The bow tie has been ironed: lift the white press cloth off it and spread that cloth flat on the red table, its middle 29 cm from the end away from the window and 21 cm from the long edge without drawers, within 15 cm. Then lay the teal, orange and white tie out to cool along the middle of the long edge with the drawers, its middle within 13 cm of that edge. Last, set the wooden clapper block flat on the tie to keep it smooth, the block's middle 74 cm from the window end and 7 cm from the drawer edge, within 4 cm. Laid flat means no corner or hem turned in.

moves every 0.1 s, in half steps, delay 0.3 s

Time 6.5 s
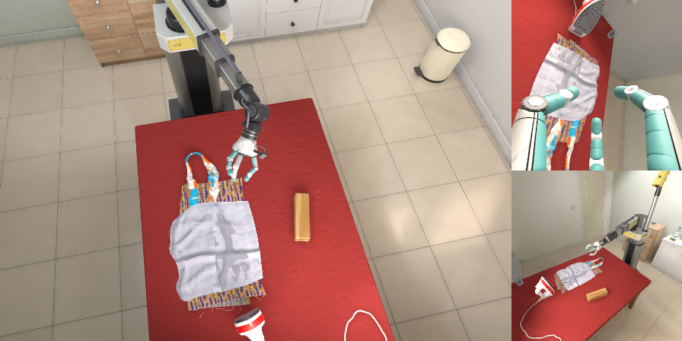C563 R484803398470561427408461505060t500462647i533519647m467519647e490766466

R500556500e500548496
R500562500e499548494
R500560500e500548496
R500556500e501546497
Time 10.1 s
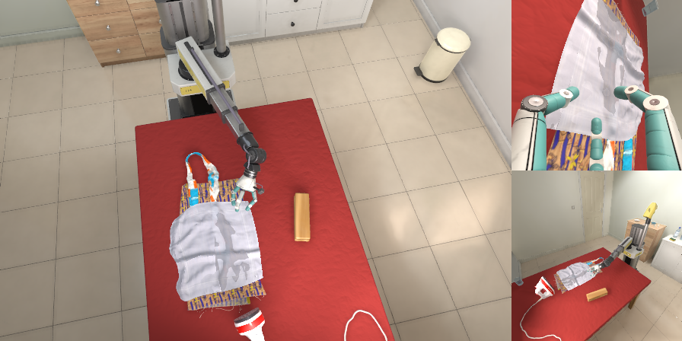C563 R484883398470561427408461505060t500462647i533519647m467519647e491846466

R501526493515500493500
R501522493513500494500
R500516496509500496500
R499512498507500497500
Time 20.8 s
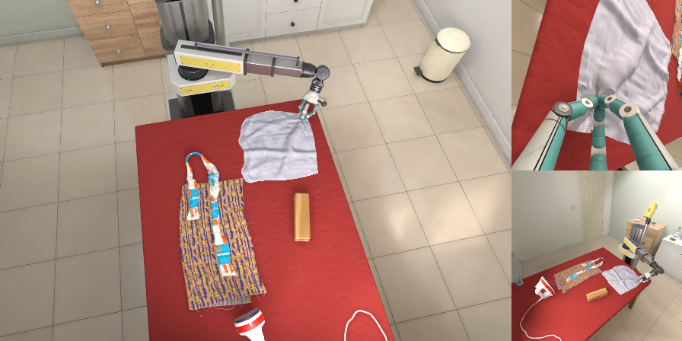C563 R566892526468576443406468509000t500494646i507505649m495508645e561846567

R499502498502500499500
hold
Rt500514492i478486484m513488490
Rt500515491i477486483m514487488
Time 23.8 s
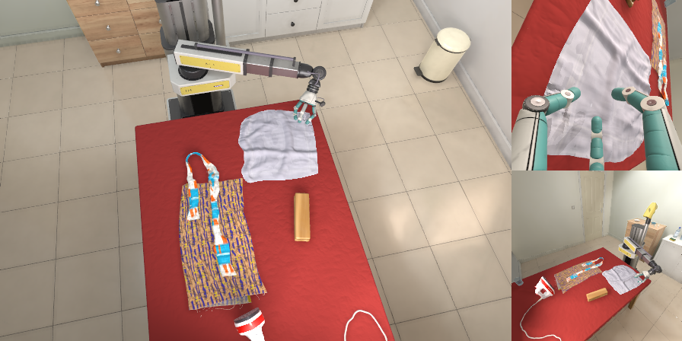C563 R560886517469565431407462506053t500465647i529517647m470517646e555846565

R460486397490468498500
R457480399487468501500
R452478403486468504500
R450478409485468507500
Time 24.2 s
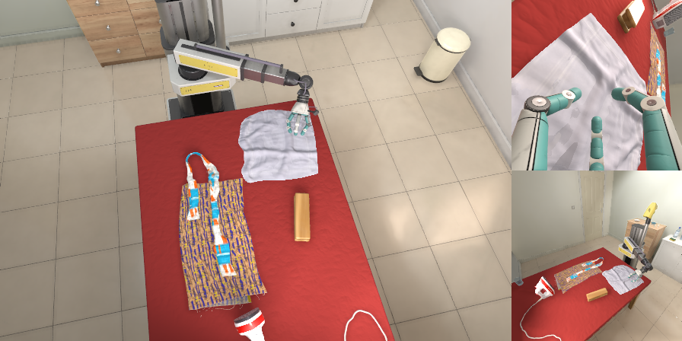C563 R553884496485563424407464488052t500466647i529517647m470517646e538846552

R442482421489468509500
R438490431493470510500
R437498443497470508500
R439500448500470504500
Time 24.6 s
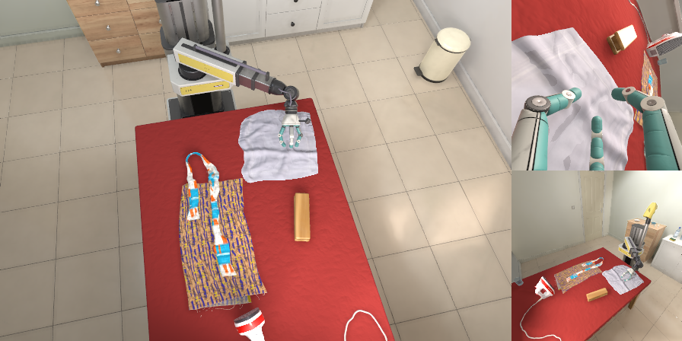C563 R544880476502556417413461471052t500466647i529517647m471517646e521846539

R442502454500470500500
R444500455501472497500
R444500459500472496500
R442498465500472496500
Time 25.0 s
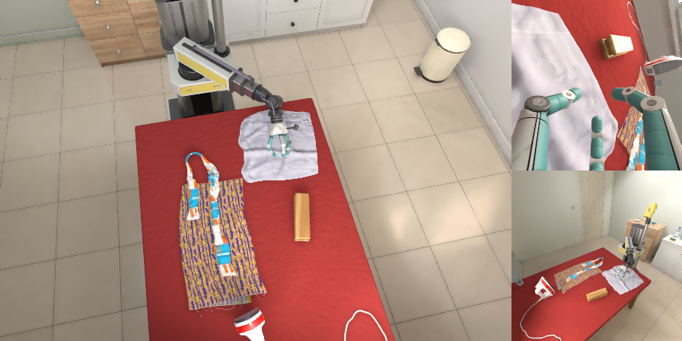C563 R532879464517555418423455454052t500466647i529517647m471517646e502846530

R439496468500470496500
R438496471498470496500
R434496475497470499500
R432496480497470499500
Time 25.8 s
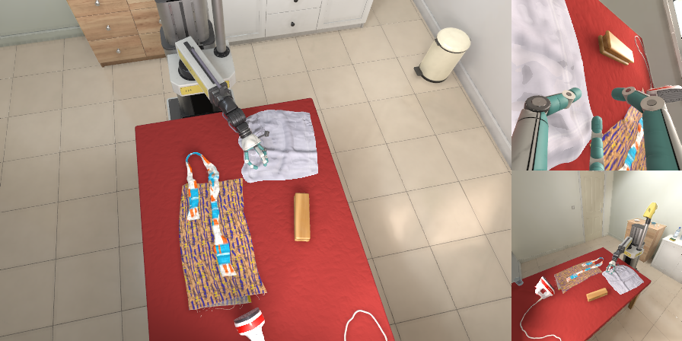C563 R508879450550553432446458427052t500466647i529517647m471517646e464846514

R426502505502466499500
R422502507502466499500
R416502509502466499500
R411502512501466502500
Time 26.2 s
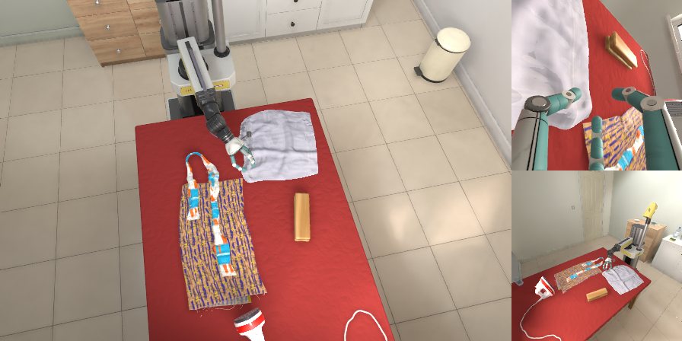C563 R495879450562554443461459418052t500466647i529517647m471517646e446846508

R404504517497468503500
R400506521494466505500
R395508530494464507500
R391512536497464508500
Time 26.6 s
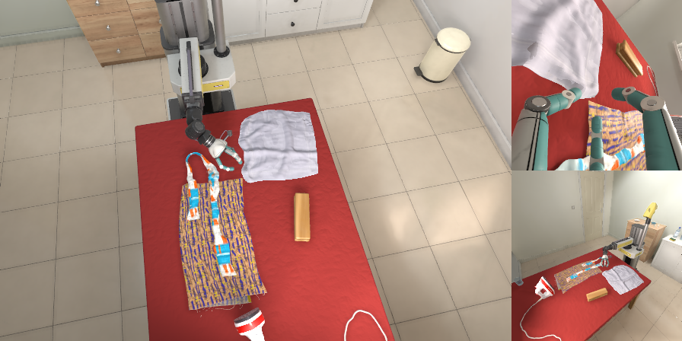C563 R476879452575554463484460410052t500466647i529517647m471517646e428846501

R391512545501464506500
R393512550502464505500
R400508552504466505500
R409504550505470502500
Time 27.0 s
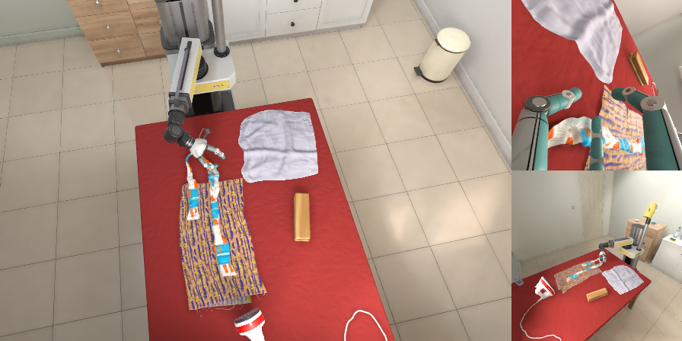C563 R455880459580556480508456410052t500466647i529517647m471517646e409846497

R427502542504476500500
R448500530502482499500
R474500516503490501500
R489502505
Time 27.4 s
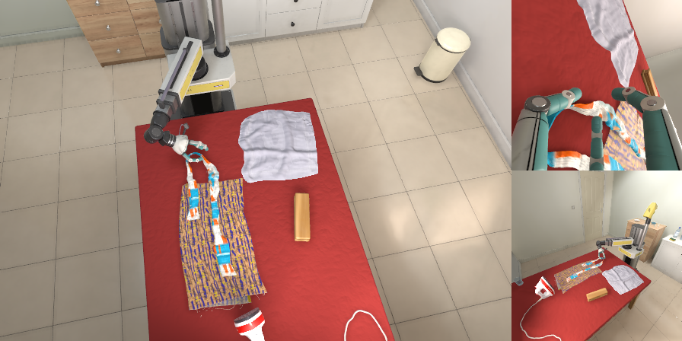C563 R435881470582558500529458414052t500466647i529517647m471517646e392846494

hold
R500500500500500500500
R502502499501500502500
R499518494499500512500
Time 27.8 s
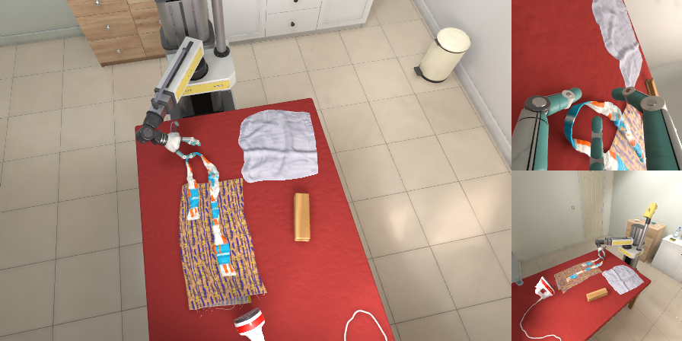C563 R427881474582557507536459416052t500466647i529517647m471517646e386846494

R499534487498500521500
R499540492498500525500
R501538497498500525500
R502532499498500521500
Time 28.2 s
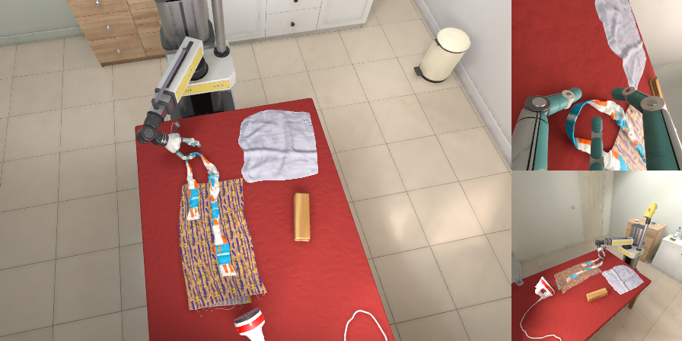C563 R427882474580560507537460416052t500466647i529517647m471517646e387846493

R502524499498500516500
hold
hold
R498500501
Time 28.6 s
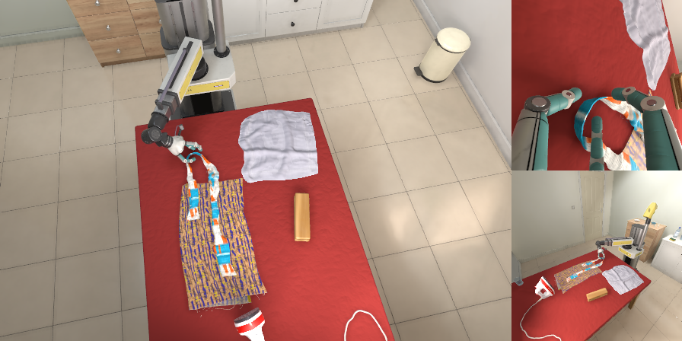C563 R427891472568573506544466417052t500466647i529517647m471517646e392846493

hold
Rt500503500i498499500m501499500
R499500498499500503500t500506500i495497500m504498500
R499502498
Rt500506500i495497500m504498500
R498502501t500506500i495497500m504497500
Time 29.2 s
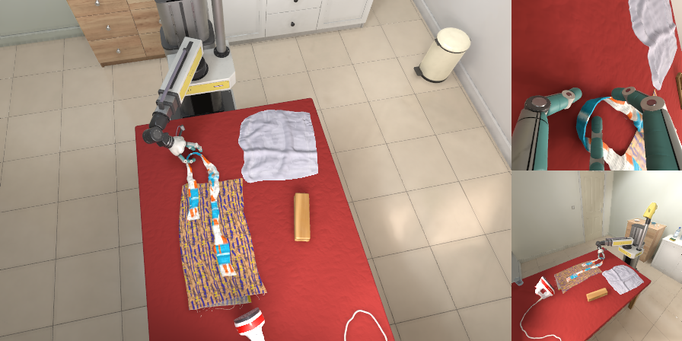C563 R427892473566574506545467417051t500466647i529517647m471517646e393846493

R498502501501500502500t500506500i495497500m504497500
R498502501t500506500i495497500m504497500
R497502499t500506500i495497500m504498500
R496502500499500503500t500506500i495497500m504498500
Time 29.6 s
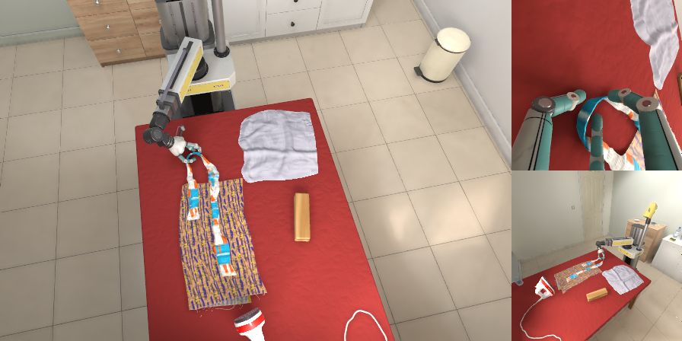C563 R427892472566575506545467417040t500473647i524514647m475515646e393846493

Rt500506500i495497500m504498500
R498502501t500506500i495497500m504498500
R497502499t500506500i495497500m504498500
R497502499501500502500t500506499i495497499m504498500
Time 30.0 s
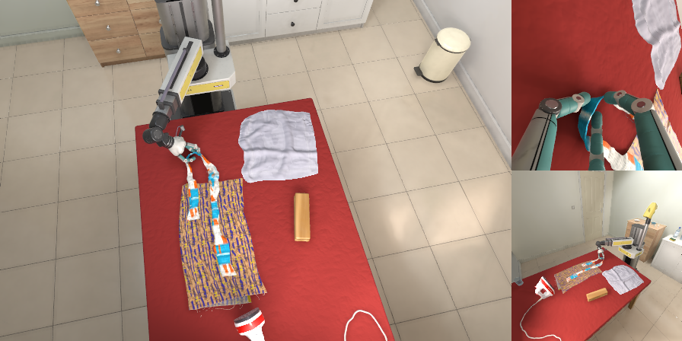C563 R426893472565576506546468417025t500481647i518510647m480512646e393846493

R497504499t500506499i495497499m504498500
R498504501499500503500t500505500i495497500m504497500
Rt500504500m504497500
R498500501t500505500i495497500m504497500
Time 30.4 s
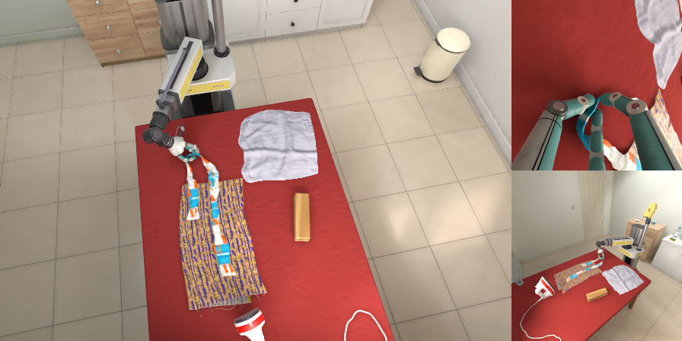C563 R425893472564577506546468417013t500489647i512507647m484509646e393846493

R497500499501500502500t500506500i494496499m504498500
R497502499t500506499i493496499m505498500
R497502499501500502500t500507498i497497498m505497499
Rt500503498m506496499
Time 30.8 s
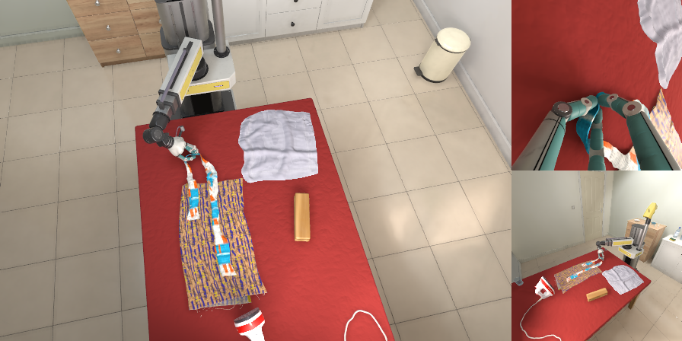C563 R425894472563577505546468417005t500493647i509506648m489506647e393846494

Rt500504498i495496497m503498499
Rt500512494i485490492m512493493
Rt500517490i478486486m518489487
Rt500516491i480487487m517490489
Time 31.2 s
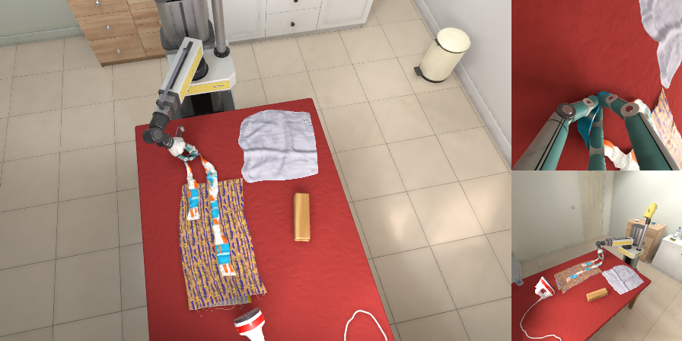C563 R424894472562578506546469417002t500494648i509506649m491506648e393846493

hold
Rt500516491m517489489
Rt500517490i480486485m518489487
R500496500i479486485m518488487
R500490500t500518489m519488486e503488501
R500482500i478485484e501480502
R500476500t500519489m520487486e501474502
R500468500i477485483m521487485e501468502
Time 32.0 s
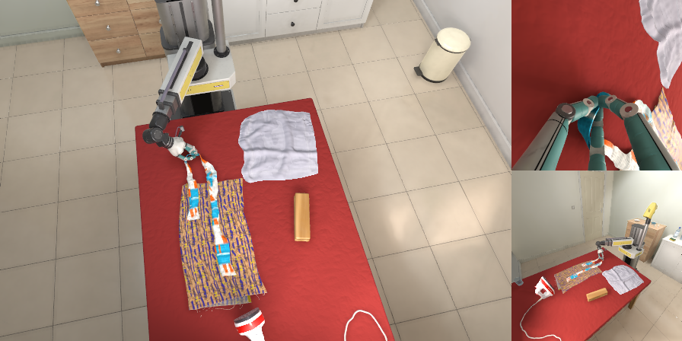C563 R424894472562578506546469417000t500495648i507506648m492506648e393846493

R500462500t500520488i476484482e501462502
R500456500m522486484e501458502
R500450500t500521487i475484481m522486483e498456501
R500444500m523485483e496452502
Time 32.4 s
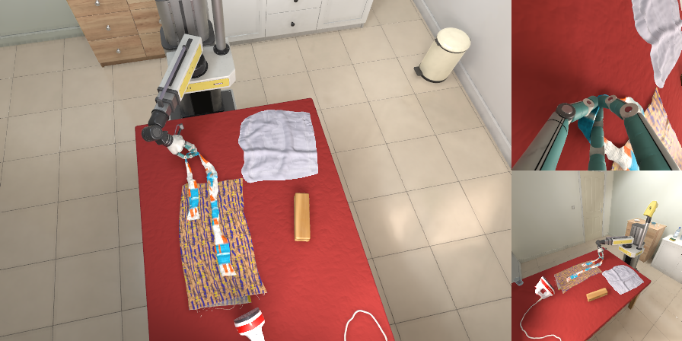C563 R424889472562578506546469417000t500495648i507506648m492506648e393841493

R500440500i474483480m523485482e496452500
R500444500499500503500t500522486i474483479m524485481e496452502
R500444500i473482479e498454501
R500444500e498454501
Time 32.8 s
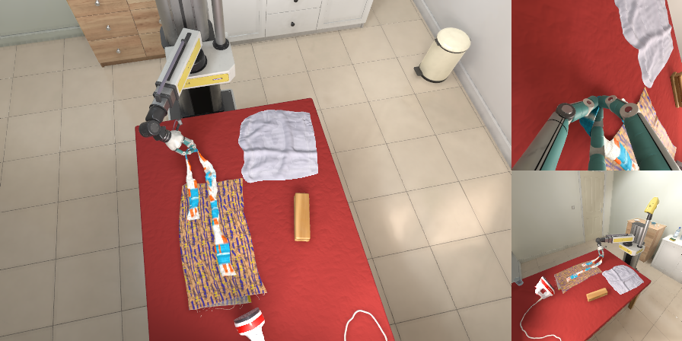C563 R425878472563577506546469417000t500495648i507506648m492506647e393832493

R500446500t500523485i473482478m525484480e500454500
R500444500i472482477e498454501
R500444500e500454500
R500444500e498454501
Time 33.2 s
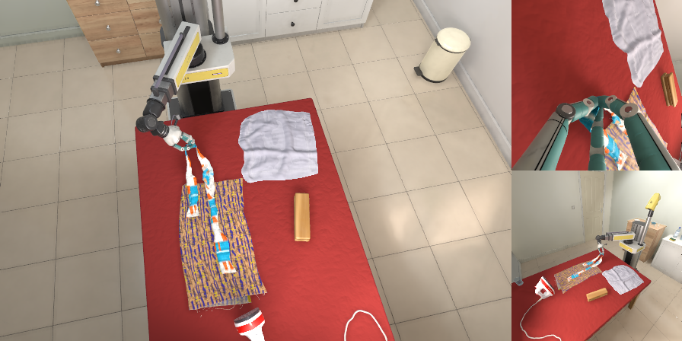C563 R424868472563577506546468417000t500495648i507506648m492506647e393822493

R500444500t500524484i471481476m526483479e500454500
R502444499e500454500
R500444500m527483478e498454501
R500446500t500525484i471481475e500454500
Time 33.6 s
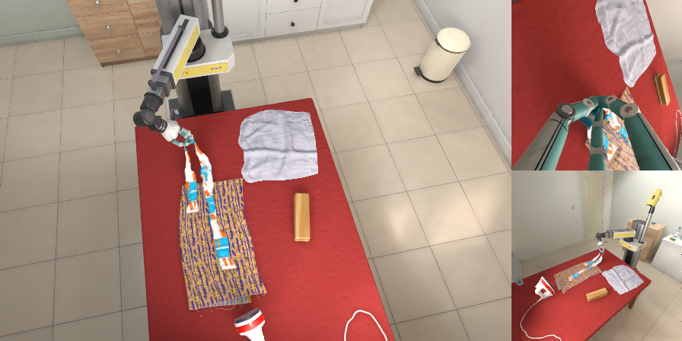C563 R424858472563577506546468417000t500495648i507506648m492506647e393812493

R500446500e500454500
R500444500t500525483i470480474m527483477e500454500
R500444500m528482477e498454501
R500446500e500454500
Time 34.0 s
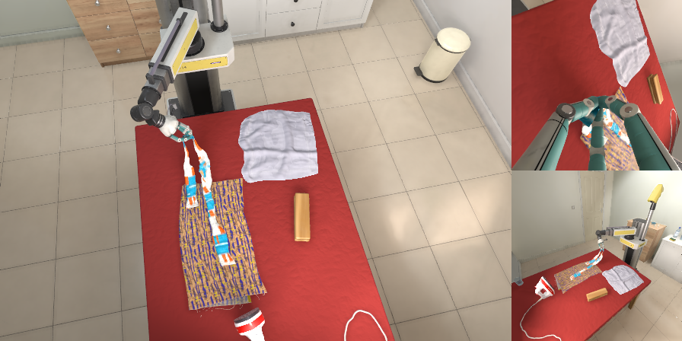C563 R425848472563577506546468417000t500495648i506506648m492506647e393802493

R500446500t500526482i469480473m528482476e500454500
R500446500e500454500
R500444500m529482475e498454501
R500444500i469480472e498454501
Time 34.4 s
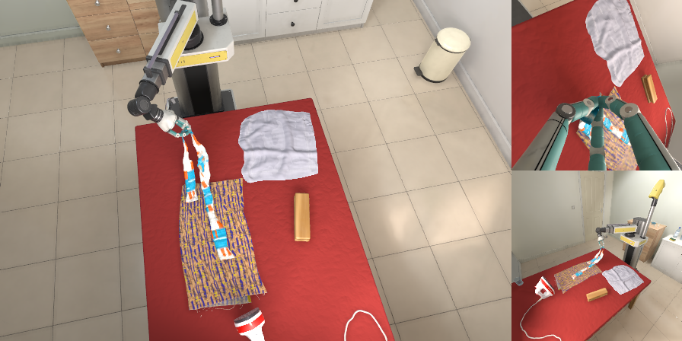C563 R425838472563577506546468417000t500495648i506506648m492506647e393792493

R500446500t500527481i468479471e500454500
R500444500m530482474e498454501
R500444500m530481474e500454500
R500444500i467479470m530481473e498454501
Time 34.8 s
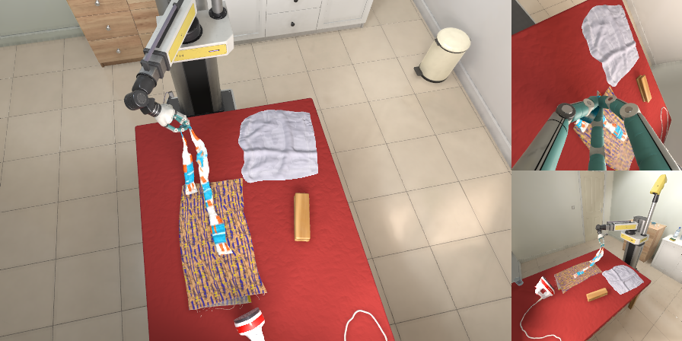C563 R425828472563577506546468417000t500495648i506506648m492506647e393782493

R500444500t500528480e498454501
R500446500e500454500
R500444500e498454501
R500444500e498454501
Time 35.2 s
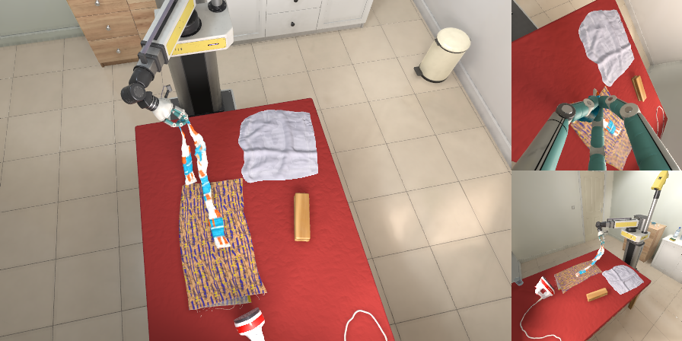C563 R425818472563577506546468417000t500495648i506506648m492506647e393772493

R500446500e500454500
R500446500e500454500
R500448500e500454500
R500452500e503454501
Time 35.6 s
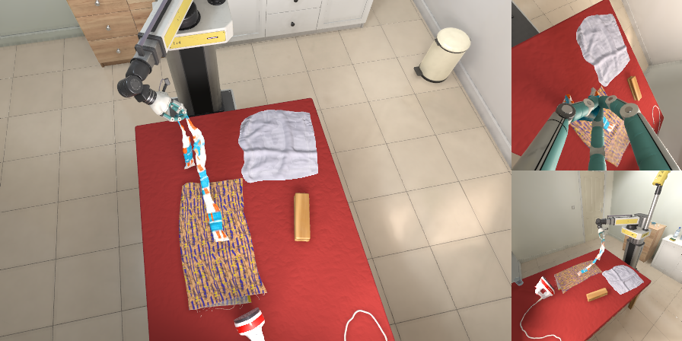C563 R425809472564577506546468417000t500495648i506506648m492506647e393762493

R500458500e505454502
R500466500e503464501
R500476500e501476502
R500486500e500486500
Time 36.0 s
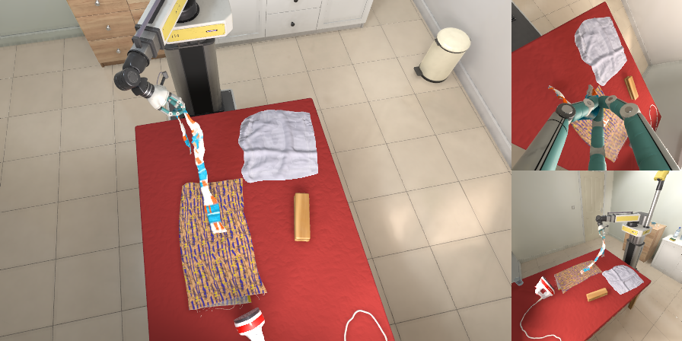C563 R424800472563578506546469417000t500495648i506506648m493506647e393752493

R500492500e500492500
hold
hold
hold
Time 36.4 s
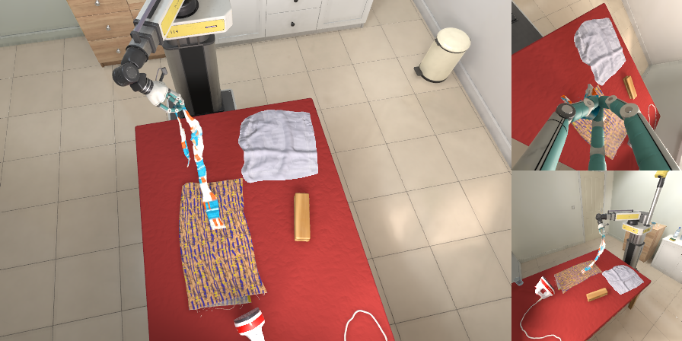C563 R424794472562578506547469417000t500495648i506506648m493506647e394746493

hold
hold
hold
hold
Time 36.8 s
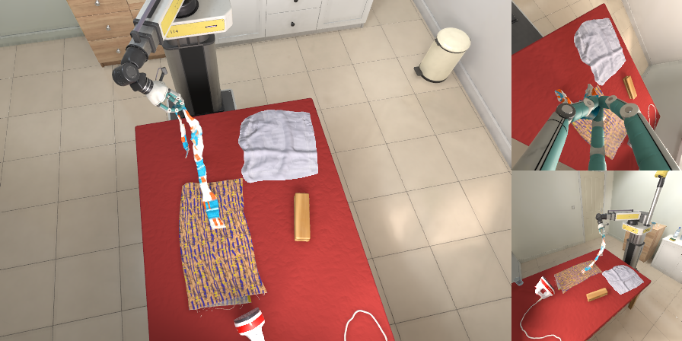C563 R424794472562578506547469417000t500495648i506506648m493506647e394746493

hold
hold
hold
hold
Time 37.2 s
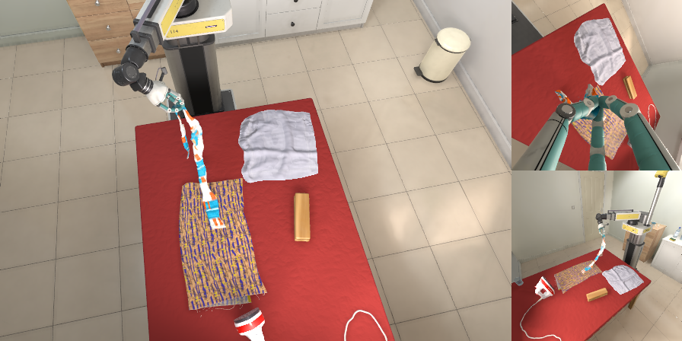C563 R424794472562578506547469417000t500495648i506506648m493506647e393746493

hold
hold
hold
hold
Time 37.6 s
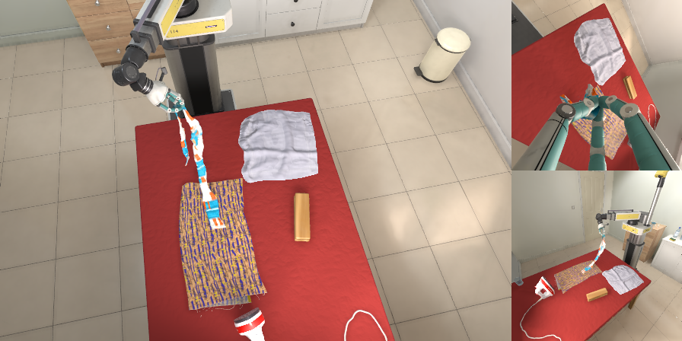C563 R424794472562578506547469417000t500495648i506506648m493506647e393746493

hold
hold
hold
hold
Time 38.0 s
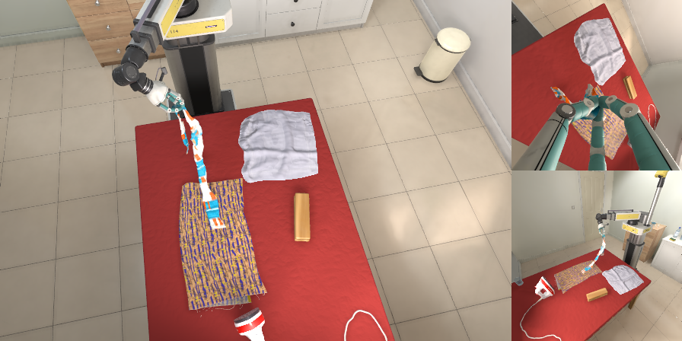C563 R424794472562578506547469417000t500495648i506506648m493506647e393746493

hold
hold
hold
hold
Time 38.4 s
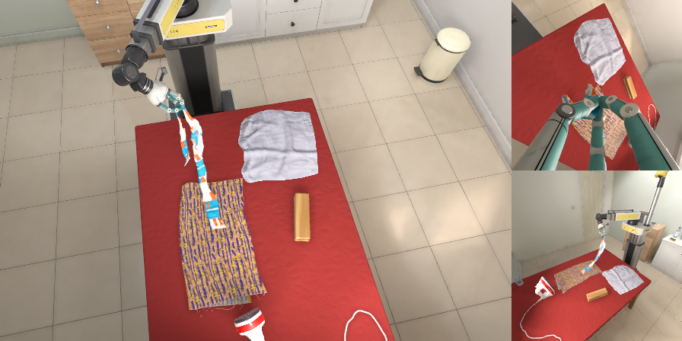C563 R424794472562578506547469417000t500495648i506506648m493506647e393746493

hold
hold
hold
hold
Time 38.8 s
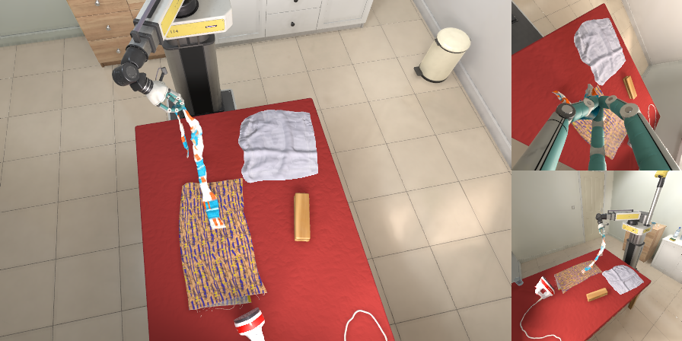C563 R424794472562578506547469417000t500495648i506506648m493506647e393746493

hold
hold
hold
hold
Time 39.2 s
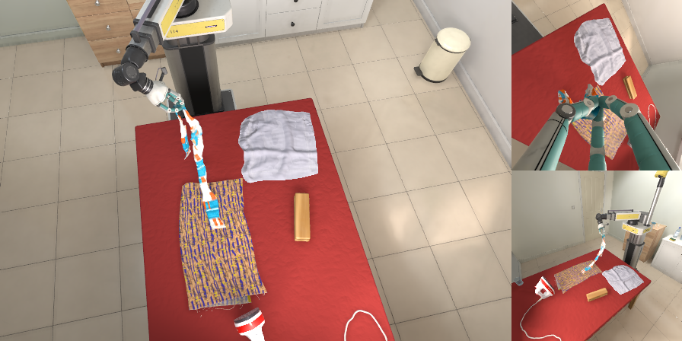C563 R424794472562578506547469417000t500495648i506506648m493506647e393746493

hold
hold
hold
hold
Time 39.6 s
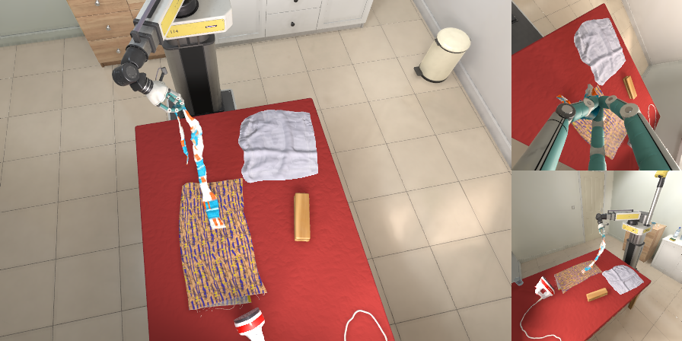C563 R424794472562578506547469417000t500495648i506506648m493506647e393746493

hold
hold
hold
R508500494500508500500
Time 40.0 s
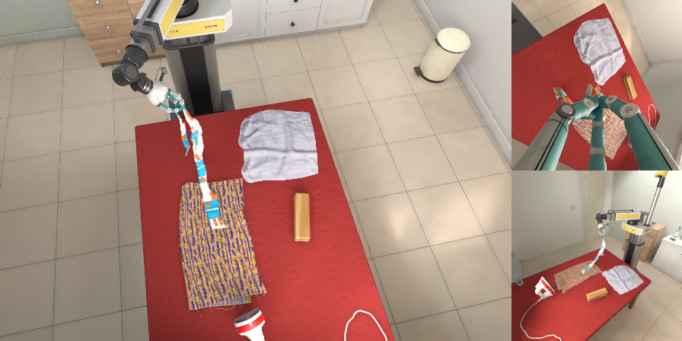C563 R424794472562578506547469417000t500495648i506506648m493506647e393746493

R518498485499516498500
R527496477498528496500
R531494471500534496500
R528492465499538494500
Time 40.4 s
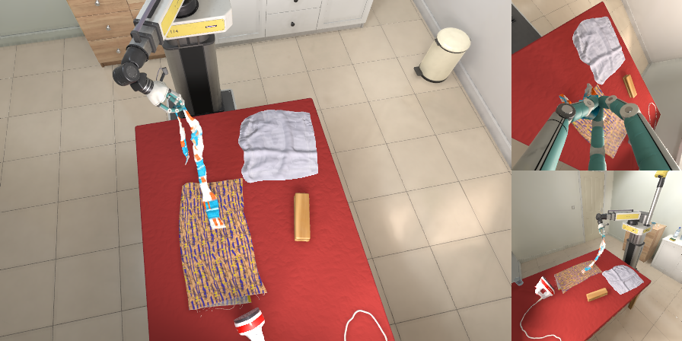C563 R425794472562578505545469416000t500495648i506506648m493506647e394746494

R525490462499538492500
R520490462499540492500
R518490463499540492500
R516490462497538493500
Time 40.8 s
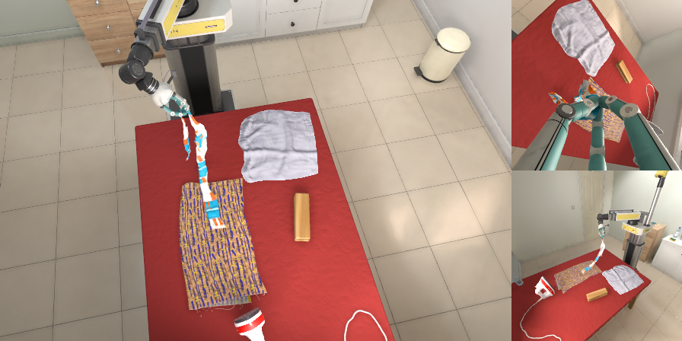C563 R431793466563577491525468409000t500495648i506506648m492506647e398746496

R511490460495538494500
R506490460495540494500
R502490460495540494500
R497490460495538494500
